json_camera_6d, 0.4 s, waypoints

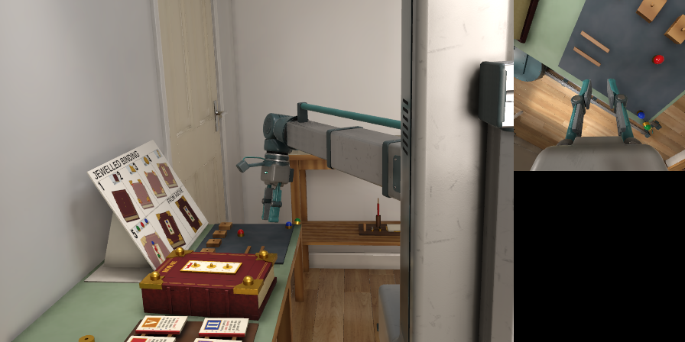R 35 115 1390, -11 99 3, -42 -8 90, 27. Camera 510, -5 -97 -22
{"arm": {"position": [0.035, 0.115, 1.390], "rotation": [-0.902, -0.084, -0.424, -0.419, -0.075, 0.905], "gripper": 0.027}}

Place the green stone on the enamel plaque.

{"arm": {"position": [0.114, 0.095, 1.551], "rotation": [-0.678, -0.187, -0.711, -0.709, -0.091, 0.700], "gripper": 0.027}}
